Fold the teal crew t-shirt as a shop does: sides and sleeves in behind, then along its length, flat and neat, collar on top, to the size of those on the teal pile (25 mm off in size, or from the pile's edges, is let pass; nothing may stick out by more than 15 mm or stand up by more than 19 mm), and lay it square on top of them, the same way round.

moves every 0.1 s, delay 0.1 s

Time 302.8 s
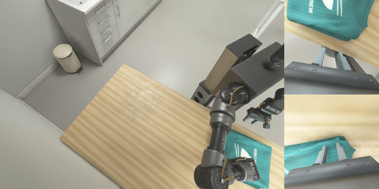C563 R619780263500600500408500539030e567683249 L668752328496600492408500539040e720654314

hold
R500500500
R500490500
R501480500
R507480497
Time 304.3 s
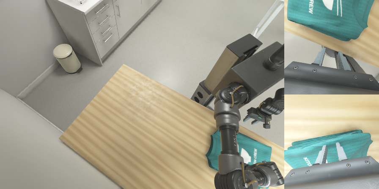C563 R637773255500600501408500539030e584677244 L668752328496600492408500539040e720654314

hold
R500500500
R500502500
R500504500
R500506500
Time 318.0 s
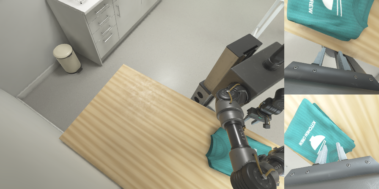C563 R644749263500600499415500448030e591656247 L668752328496600492408500539040e720654314

B497500474
R498500500 B496500465
B495500457
B494500451
B493500443
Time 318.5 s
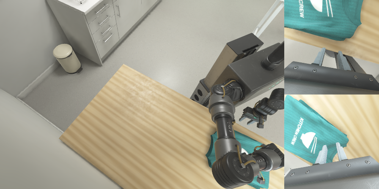C563 R629749267500600499409500458030e576656255 L661752328495600492413500550040e712654309

B493500436
R499500501 L499500501 B492501430
B491501426
B490501421
B491501419
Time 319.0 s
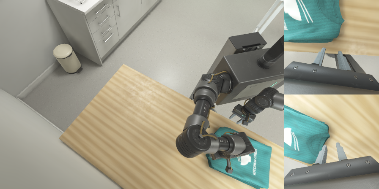C563 R595750282500600499401500485030e539657288 L643752333493600494430500572040e685654299

B491501417
B490501416
B489501414
B490501415
L500499501 B490501417
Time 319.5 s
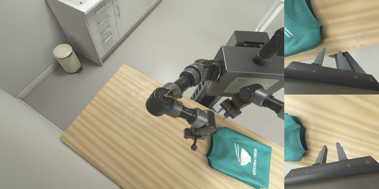C563 R565750309500600499401500516030e513657332 L625752343492600496455500589040e656654298

B491501420
B491501424
B491501426
B492501432
B493501438
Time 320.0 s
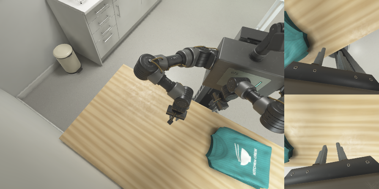C563 R546750341500600499409500542030e502657376 L613752356491600498481500598040e630654305

B494501445
B494500452
B495500460
R501499499 B496500468
R501499499 B498500476
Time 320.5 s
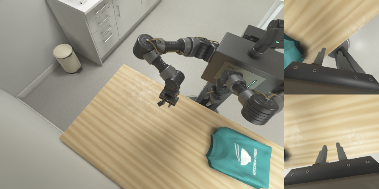C563 R539749360500600499417500556030e502657400 L608752365491600500497500600040e618654311

B499500485
R501500498 L501500498 B499500493
B494500501
R501500499 L501500499 B485500506
B474500511
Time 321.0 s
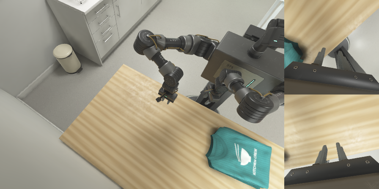C563 R539750365500600500419500559030e504656409 L608752368491600501500500600040e616654315

R502498503500500500500 B463500515
B454499519
B446499522
B439499524
R501500500 B434499524
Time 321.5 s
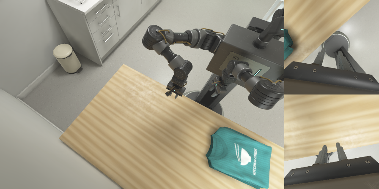C563 R557750379500600500415500553030e518656420 L625752386491600500494500600040e636654333

B432498526
B430498527
B430498525
B434499523
B437499522
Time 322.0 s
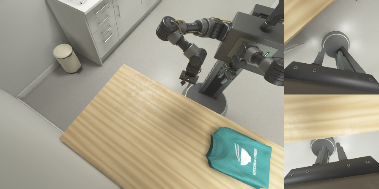C563 R578749398500600500411500546030e534657433 L645752411491600499485500599040e657654356

B443499521
B451499519
R499500499 B460499515
B471499510
B481500505
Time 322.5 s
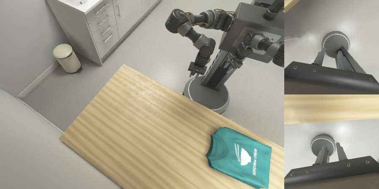C563 R594749415500600499408500539030e549657449 L661752433491600498478500598040e679654382

hold
hold
hold
hold
hold
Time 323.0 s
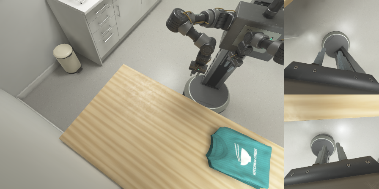C563 R594750416500600500408500539030e550657451 L661752434491600498478500598040e680654384

hold
L500500497499500500500
L499500492498501500503
L499500486496501500500
L499500482495502500504
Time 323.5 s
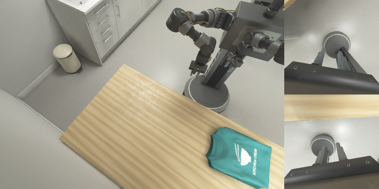C563 R594749416500600500408500539030e550657451 L661752432491600496479502598043e680653383

L499500477494503500500
L498500472492503500500
L497500466490503500500
L497500463489504500505
L497500459489505501500
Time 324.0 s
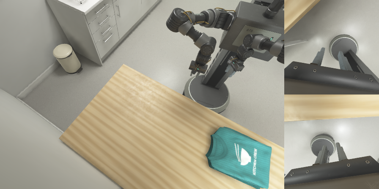C563 R594749417500600500408500539030e550657451 L660752418491598483484516597049e682651382

L497501457488505501503
L497502456487505501500
L497502456486505500503
L496502457486505500500e500494503
L496502458487505500500e499488509
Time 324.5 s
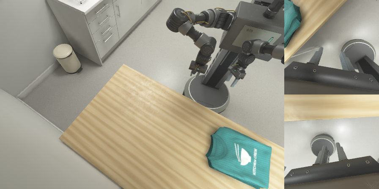C563 R594749417500600500408500539030e550657451 L658753399488593465492534594055e684651380

L497502459487505501500e498491508
L497503459487505501505e498498503
L498504460487505500500e497507499
L498504460487505500503
L498504461487505500500
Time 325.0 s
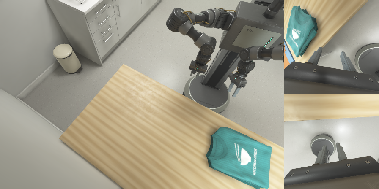C563 R594749417500600500408500539030e550657451 L656754379484584447499553585063e684649382

L497505462486505501503
L497505462486505501500
L498506463487505500503
L498506463487505500500
L499507464487505501500
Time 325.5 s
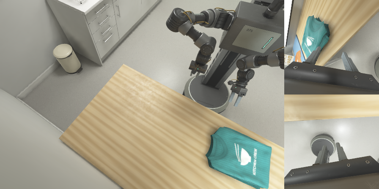C563 R594749417500600500408500539030e550657451 L655757358478569431506572569069e682657379

L498507465487505501500e500525490
L498507466487505501505e502528488
L499508467487505500500e502528489
L499508467487505500503e503529489
L499508470487505500500e503529490
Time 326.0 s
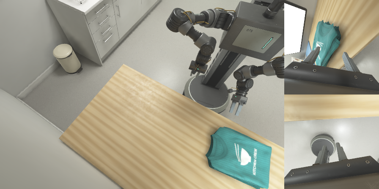C563 R594749417500600500408500539030e550657451 L654761342471552420510585552077e683670374

L499508473488505501500e507528488
L499508476490504501500e511527486
L500507479491503501503e514527485
L500506483493503500500e512521487
L500505487494503500500e510517490
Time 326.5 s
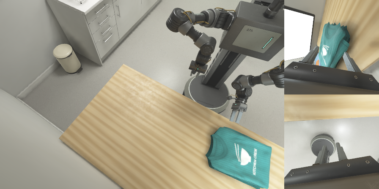C563 R594749417500600500408500539030e550656451 L653764331466539415512592537080e686680368

L500504491496502500500e508512492
L500502493497501500500e508509494
L500501496498501500500
hold
hold
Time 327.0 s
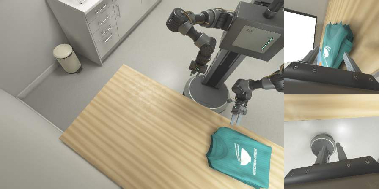C563 R594749416500600500408500539030e550657451 L653766327463534413514594531080e690686365

hold
L500496500501500500500e504496495
L500491499502500499500e511490492
L501485496504500499500e517481486
L501483493506500498500e521473485
L501483489506500498500e527472484
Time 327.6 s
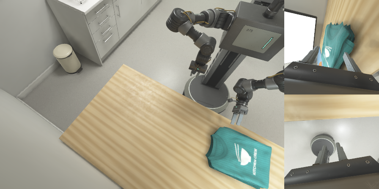C563 R594749417500600500408500539030e550657451 L653763327464537414515593534080e694683362

L500485486506500497500e532476483
L500489481506500497500e537482482
L500491477507500498500e536485483
L500494478505500499500e530491487
L500496483504501499500e523495490
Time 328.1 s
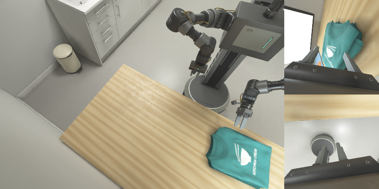C563 R594749417500600500408500539030e550657451 L653756318467547419518588544080e711672353

L500499491e514499494
hold
hold
hold
hold
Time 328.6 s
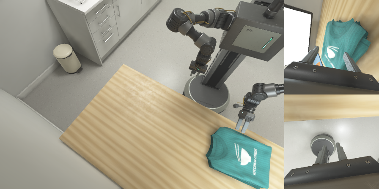C563 R594749417500600500408500539030e550657451 L653756314466550420519587546080e715671352

L500500502e500503499
L501502504499500500500e501508498
L501504508498500501500e502516496
L502506511496500502500e499519498
L502507512496500502500e495520499
L501508512496500502500e492519501
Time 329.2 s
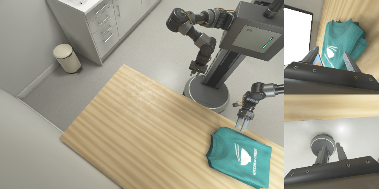C563 R594749417500600500408500539030e550657451 L654757318465547419518588543080e715678351

L500508510495500502500e491521501
L499508508495500502500
L499510507495500502500
L498509505495500502500
L497509503495500502500
